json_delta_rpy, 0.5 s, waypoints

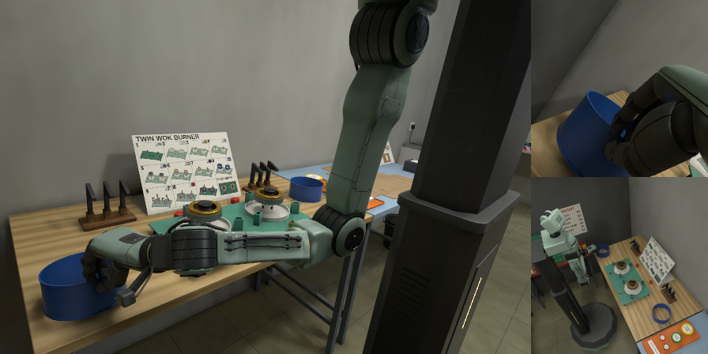R 324 469 91, 44 16 -89, 83 30 47, 1, tips 21 49 147, 28 71 149, 5 67 147, -13 48 80. Base. Camera -247 589 503, 70 -65 -30, -66 -75 10

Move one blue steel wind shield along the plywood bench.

{"arm": {"position": {"x": 27.8, "y": -71.5, "z": 80.7}, "rotation": {"roll": 0.1, "pitch": -1.2, "yaw": -12.7}, "grip": 0.00, "thumb": {"thumb_x": 0.9, "thumb_y": 13.8, "thumb_z": -5.5}, "index": {"index_x": -0.2, "index_y": -7.8, "index_z": -2.2}, "middle": {"middle_x": -0.1, "middle_y": -4.8, "middle_z": -2.2}, "ring": {"ring_x": 0.0, "ring_y": 0.0, "ring_z": 0.1}}, "base": {"forward": -0.1, "left": 0.0, "turn_left": 0.0}}
